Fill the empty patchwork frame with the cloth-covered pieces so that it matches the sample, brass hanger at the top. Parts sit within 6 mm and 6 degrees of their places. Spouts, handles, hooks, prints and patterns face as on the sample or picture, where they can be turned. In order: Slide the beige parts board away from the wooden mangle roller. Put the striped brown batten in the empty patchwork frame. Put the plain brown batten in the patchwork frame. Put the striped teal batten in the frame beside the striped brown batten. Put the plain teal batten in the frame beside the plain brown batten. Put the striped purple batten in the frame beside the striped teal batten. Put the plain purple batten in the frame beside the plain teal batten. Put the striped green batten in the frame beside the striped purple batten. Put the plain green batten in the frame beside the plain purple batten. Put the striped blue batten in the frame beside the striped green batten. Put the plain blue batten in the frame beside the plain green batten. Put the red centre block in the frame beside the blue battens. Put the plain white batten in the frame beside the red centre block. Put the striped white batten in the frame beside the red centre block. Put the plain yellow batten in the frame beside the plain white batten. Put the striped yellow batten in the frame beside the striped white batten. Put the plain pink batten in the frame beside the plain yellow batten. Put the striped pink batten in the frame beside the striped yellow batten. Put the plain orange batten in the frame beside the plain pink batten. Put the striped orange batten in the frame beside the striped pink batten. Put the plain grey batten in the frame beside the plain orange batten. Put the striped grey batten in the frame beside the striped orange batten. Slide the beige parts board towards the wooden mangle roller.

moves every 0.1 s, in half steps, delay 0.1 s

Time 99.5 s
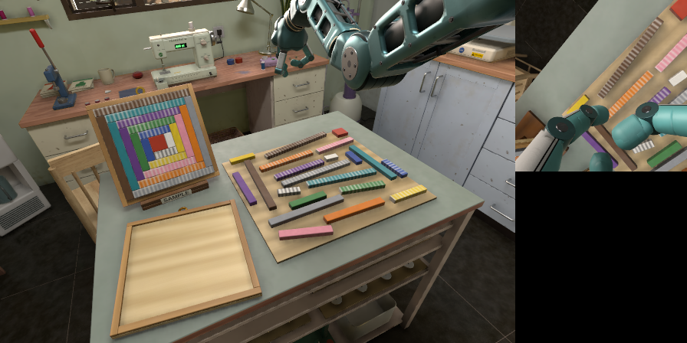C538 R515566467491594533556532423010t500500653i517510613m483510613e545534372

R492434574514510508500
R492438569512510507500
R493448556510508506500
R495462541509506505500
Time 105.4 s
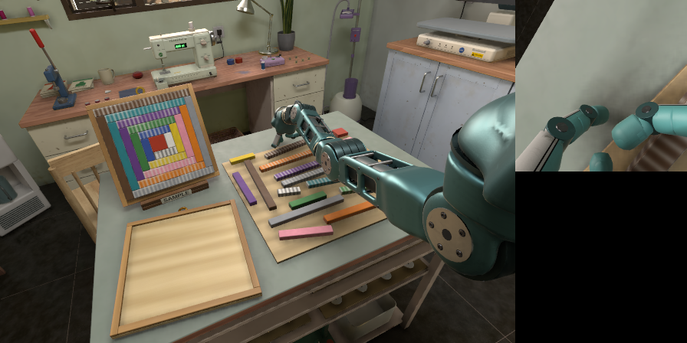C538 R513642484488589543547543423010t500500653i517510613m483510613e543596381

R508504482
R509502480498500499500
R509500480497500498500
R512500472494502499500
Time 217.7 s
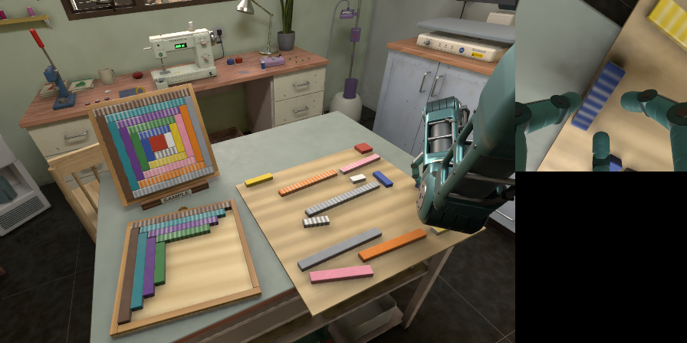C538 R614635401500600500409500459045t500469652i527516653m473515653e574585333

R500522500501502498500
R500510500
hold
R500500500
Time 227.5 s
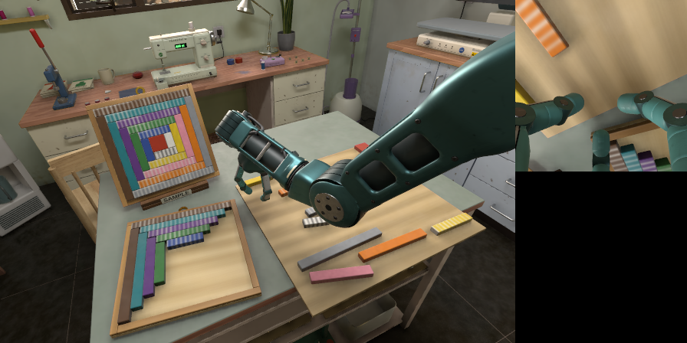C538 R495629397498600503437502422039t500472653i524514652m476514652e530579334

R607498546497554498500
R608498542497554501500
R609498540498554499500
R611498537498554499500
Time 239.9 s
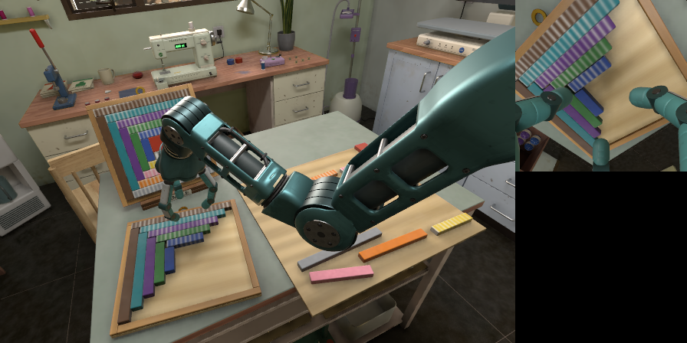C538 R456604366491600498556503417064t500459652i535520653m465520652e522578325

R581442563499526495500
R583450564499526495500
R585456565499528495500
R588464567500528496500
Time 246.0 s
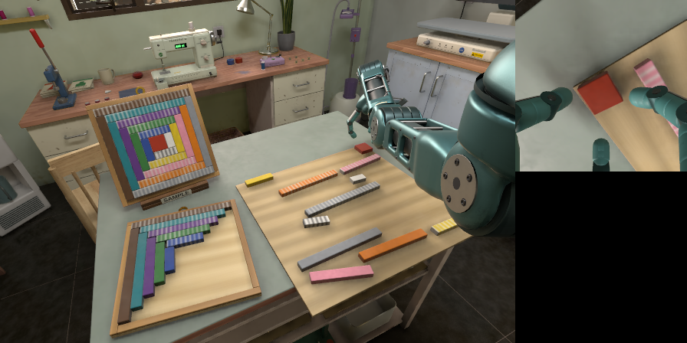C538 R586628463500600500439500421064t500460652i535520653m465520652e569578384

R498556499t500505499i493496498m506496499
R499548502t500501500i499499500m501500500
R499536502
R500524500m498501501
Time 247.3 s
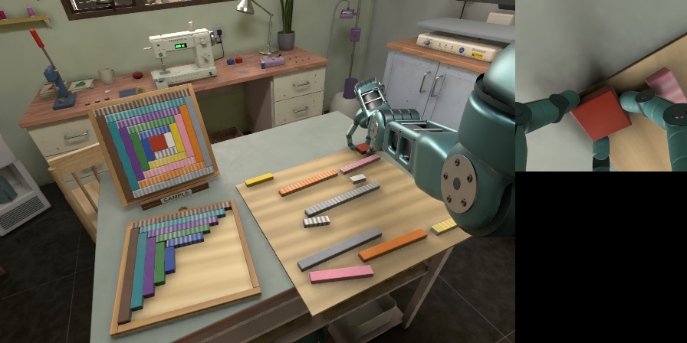C538 R586641463500600500439500421048t500465653i524514653m470517653e569579384

hold
Rm507495498
Rm507495498
Rm507495498
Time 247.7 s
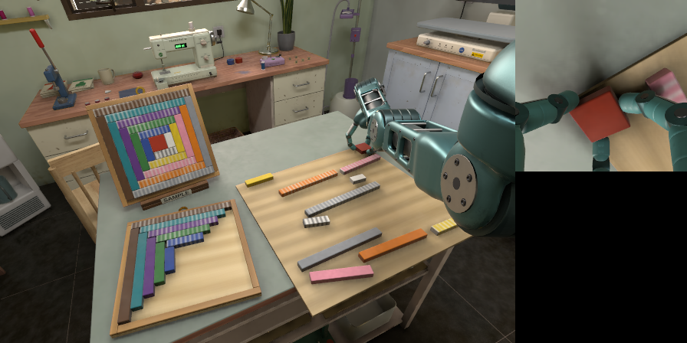C538 R586641463500600500439500421047t500466652i525514652m471517652e569580384

Rm507495498
R500486500m507495498
R500460500m506494498
R493452496m506494498
R481468484501498498500m506494498
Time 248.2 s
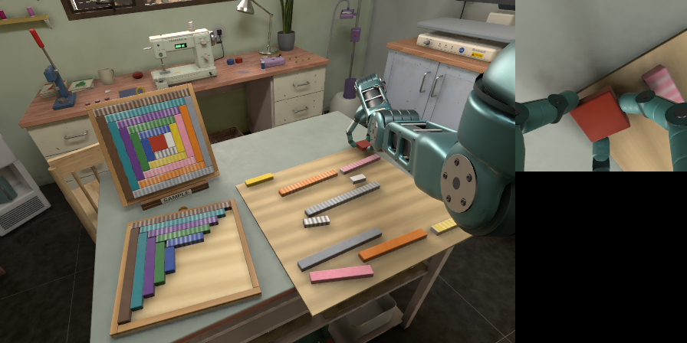C538 R586635463500600500439500421047t500466652i525514652m471517652e569580383

R463488469500494500500m506494498
R445494456500488500500i498498499m506494498
R428490444500486500500m506494498
R418490434498484499500m506494498
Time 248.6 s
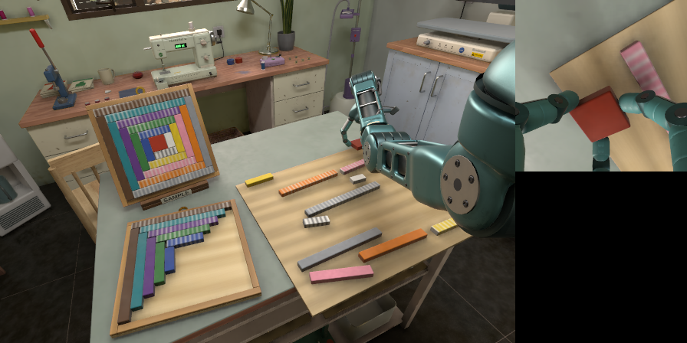C538 R578633457500600501443501418047t500466652i525514652m471517652e566591379

R414490429498482499500m506494498
R412492428497480501500m506493498
R410494429499478502500i498499499m506493498
R410496429499478502500m506493498
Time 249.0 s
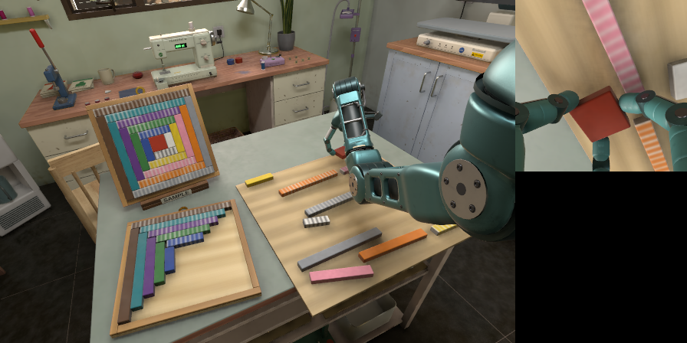C538 R558631440500600501456501410047t500466652i525514652m471517652e555607368

R410496429498478499500m506493498
R410496429498476499500m506493498
R410498429497474501500i499499500m506493498
R411498430499474502500i499499500m506493498
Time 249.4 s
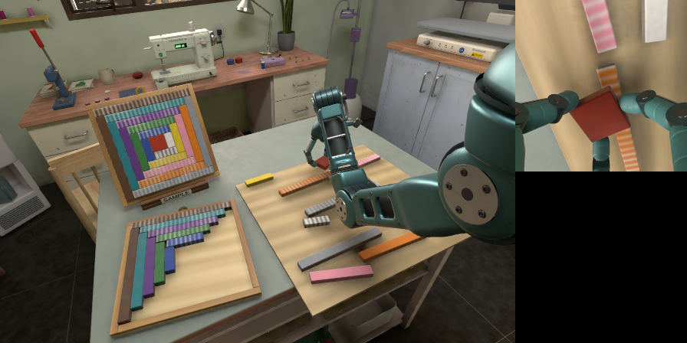C538 R542630428501600501469501405048t500466652i525514652m471517652e549613361

R411498430499474502500i499499500m506493498
R411498430500472500500m506493498
R410500429498472499500i498498499m506493498
R409500429497470501500i498498499m506493498
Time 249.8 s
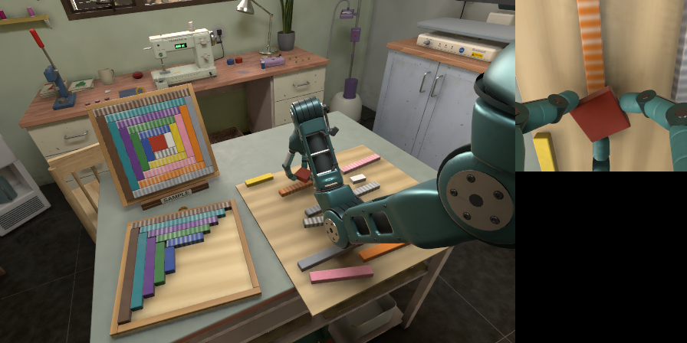C538 R524630413501600501488501401048t500466652i525515652m471517652e541618352

R411500430497470501500i498498499m506493498
R412500428499470502500i499498500m506493498
R412500428500468500500m506493498
R411500430500468500500m506493498
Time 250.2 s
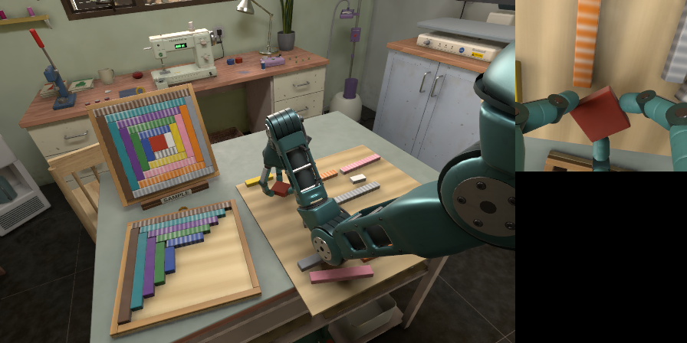C538 R505630398500600501509501400048t500466652i525515652m471517652e534620345

R411500430499468502500i499498499m506493498
R411500430497468501500i499498499m506493498
R412500428497468501500i499498499m506493498
R410500429500468500500i499498500m506493498
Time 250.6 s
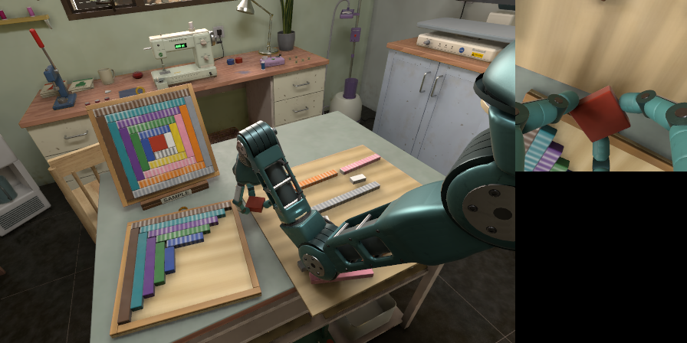C538 R485630382501600500535500406048t500466652i525515652m471517652e525621336

R409500429500468500500i499498500m506493498
R411500430499470502500i499498500m506493498
R411500430499470502500i499498499m506493498
R412502428499470502500i499498499m506493498
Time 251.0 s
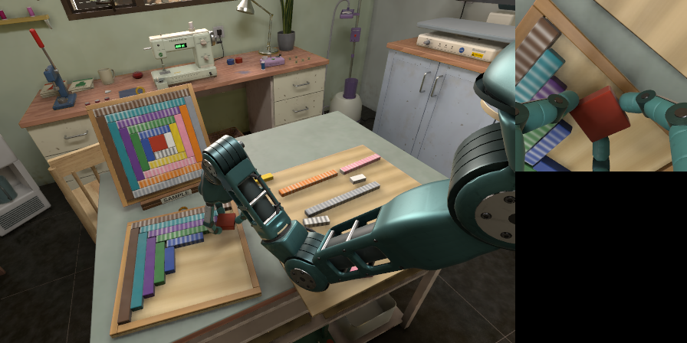C538 R467630368501600500554500416048t500466652i525515652m471517652e517619329

R415500432499472502500i499498499m506493498
R423500437499476502500i499498500m506493498
R437500449500482500500i499498500m506493498
R452500463500486500500i499498500m506493498
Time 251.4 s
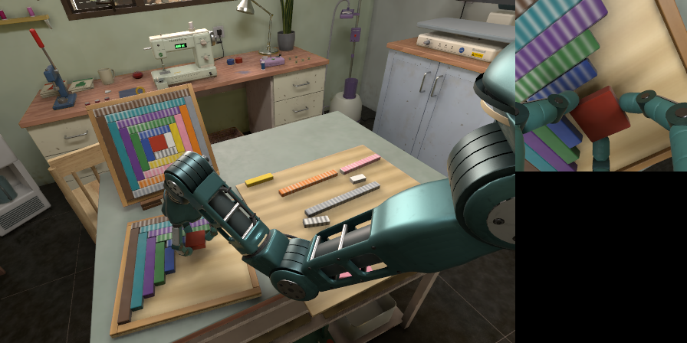C538 R451630355501600500568500427048t500466652i525515652m471517652e509615323

R471498478499492502500i499498499m506493498
R489498491i499498499m506493498
Ri499498499m506493498
Ri499498500m506493498
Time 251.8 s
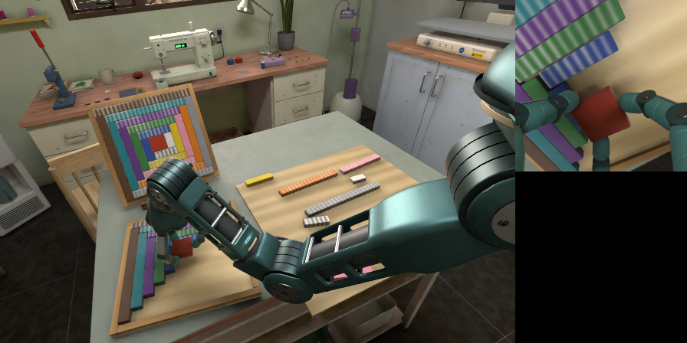C538 R447630352500600500571500429048t500466652i525515652m471517652e508614322

Ri499498500m506493498
R500510500i499498500m506493498
R501528498500498500500i499498499m506493498
R501540498i499498499m506493498
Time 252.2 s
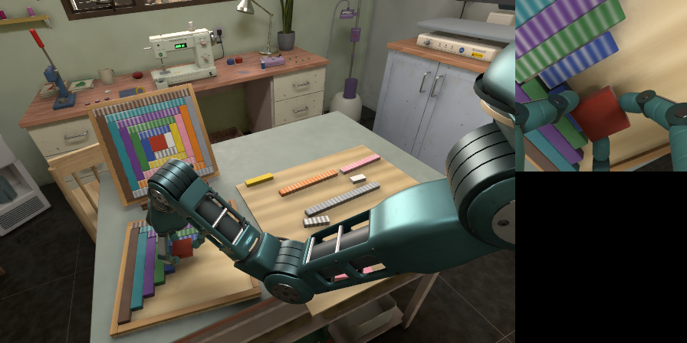C538 R447631352500600500571500429048t500466652i525515652m471517652e508614322

R501540498i499498499m506493498
R500532500i499498500m506493498
R500520500i499498500m506493498
R500510500t500503499i500499500m503497499
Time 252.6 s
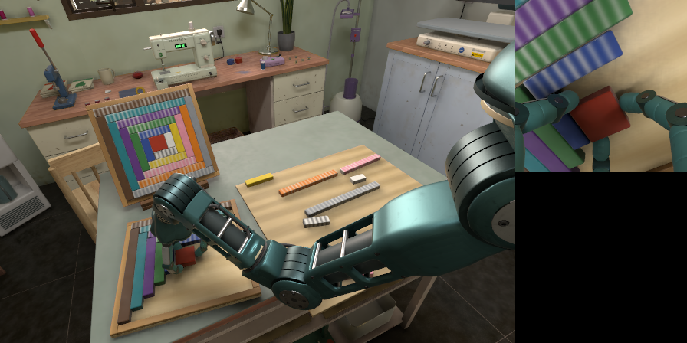C538 R447639352500600500571500430048t500466652i525515652m471517652e511617321

Rt500499500m501500500
Ri501500500m499500500
Rt500499500i502501500m499501500
Rt500498500i503502500m498501500
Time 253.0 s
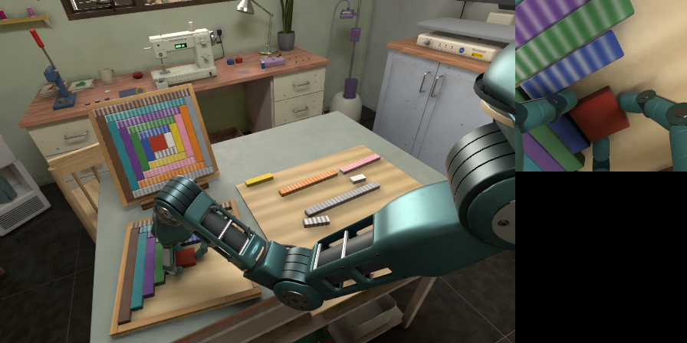C538 R447640352500600500571500430050t500465652i526515652m470518653e512618321

Rt500498500m498501500
Rt500498500
Rt500499500i504502500
R509494501510500503500
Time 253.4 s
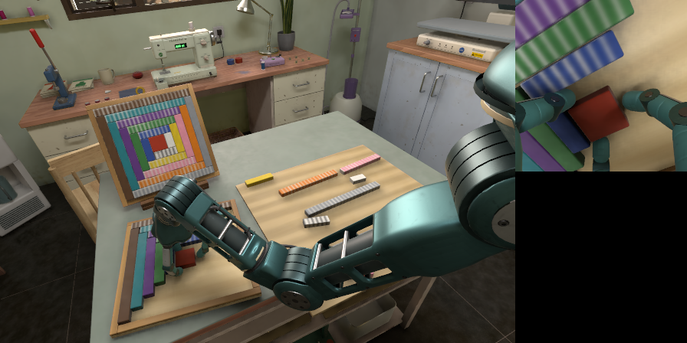C538 R447640352500600500571500430056t500462653i529517652m468519653e512618321

R526484499524500507500
R531482499526500506500
R518490501516500505500
R502498508506500501500
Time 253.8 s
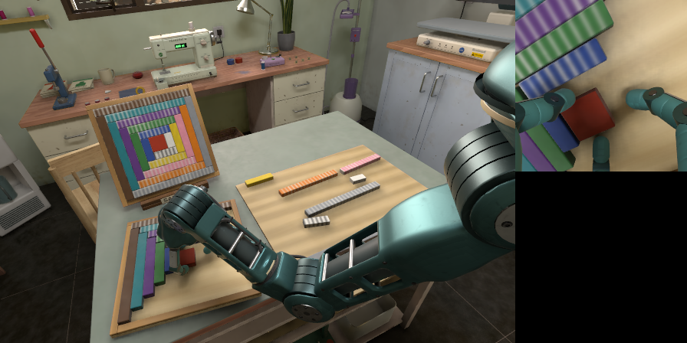C538 R451637352496599514571513431058t500462653i532518652m468519653e517622317

R496500514503500499500i501500500
R496500519503500499500
R494498522
R494498522
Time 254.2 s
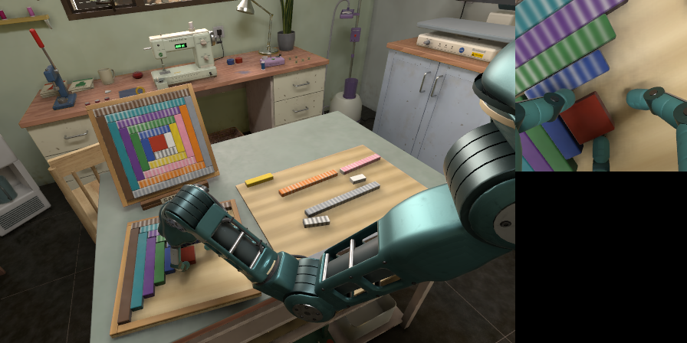C538 R451637355496599516571514431058t500462653i532519652m467519653e516621318

R493498519
R497500512
hold
hold
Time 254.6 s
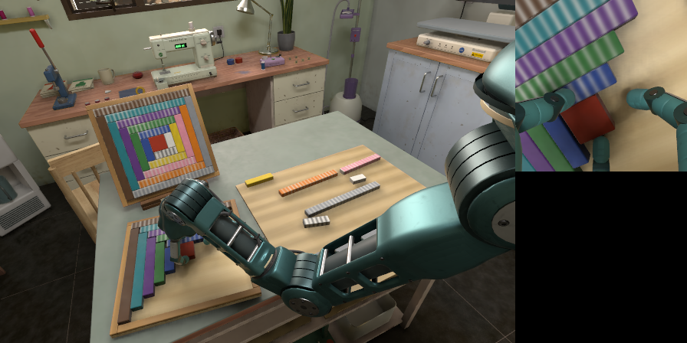C538 R450637358496599516571514431058t500462653i532519652m467519653e515621319

R500500500
hold
R500496500
R500484500e500484500
R500468500e500468500
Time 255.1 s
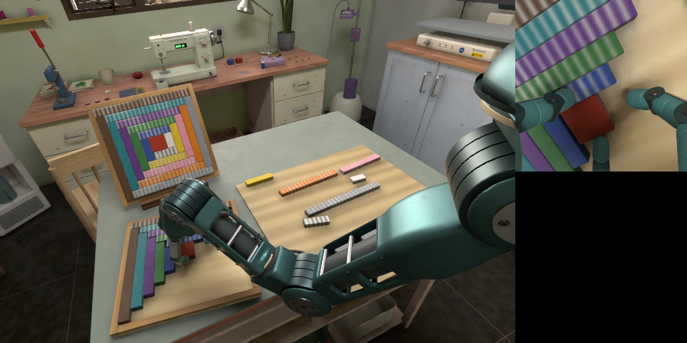C538 R450636358496599516571514431058t500462653i532519652m467519653e515620319

R500452500e500456500
R500444500e495452501
R500448500e497454501
R500454500e498456499
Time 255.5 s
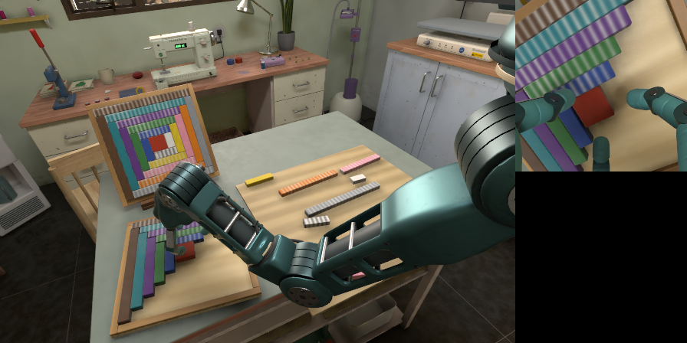C538 R450626358496599516571514431058t500462653i532519652m467519653e515613320

R500460500e501458498
R500458500e500456500
R500456500e500456500
R500456500e500456500
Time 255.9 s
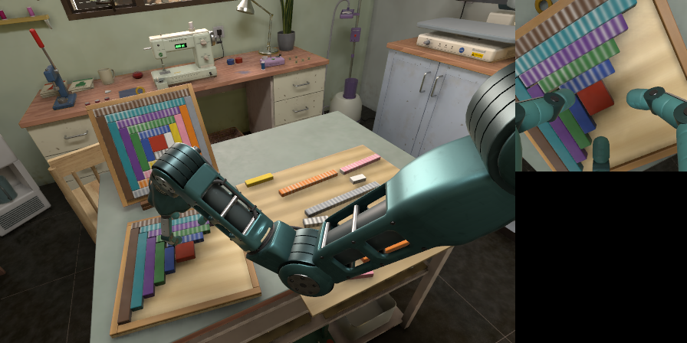C538 R450616358496599516571514431058t500462653i532519652m467519653e515601320

R500466500e504460498
R500482500e506472497
hold
hold
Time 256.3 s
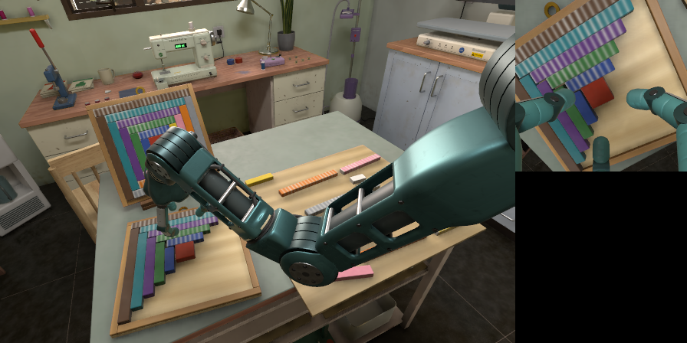C538 R450612358496599516571514431058t500462653i532519652m467519653e515596319

hold
hold
R514500508497504501500t500501500m501499500
R531504518497510501500t500505500i496498500m505497500
R556508530495518501500
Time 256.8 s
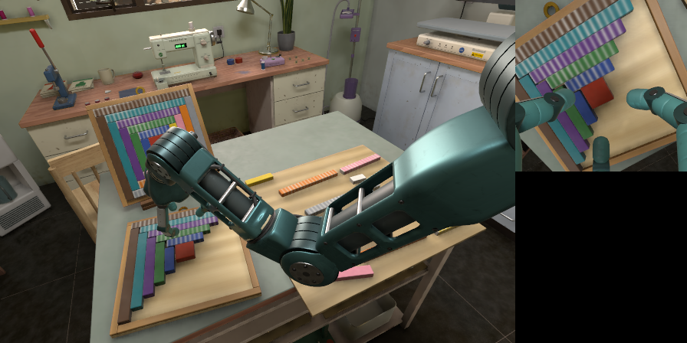C538 R450612359496599515570514430058t500462653i532519652m467519653e516596320

R574510541492524502500t500505500i496498500m505497500
R589512550490528501500t500502500m503499500
R598514555490532501500t500505499i494496499m507496498
R604514556491536499500t500501500i499500500m502499500
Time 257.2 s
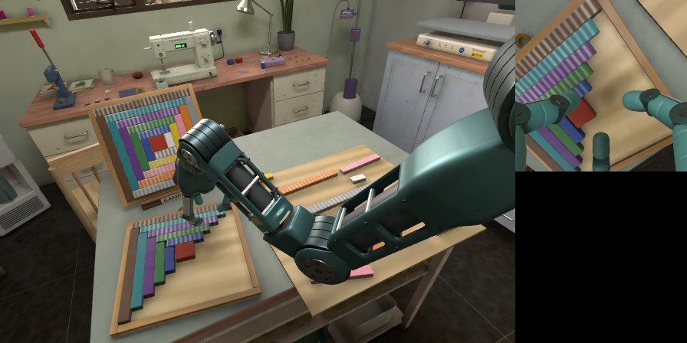C538 R464614366497599511559511420047t500468652i528516652m473516653e523599323

R604514556491538499500m499501500
R604514556493538500500
R604514556494538499500
R602514555496540500500
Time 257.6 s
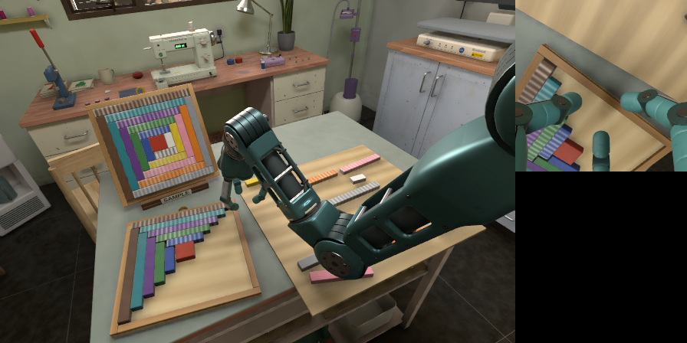C538 R485617377498600505536506407044t500469652i527516652m474515652e533603327

R601514557497540498500
R602514555497540498500
R601514554497540498500
R601514554498542499500
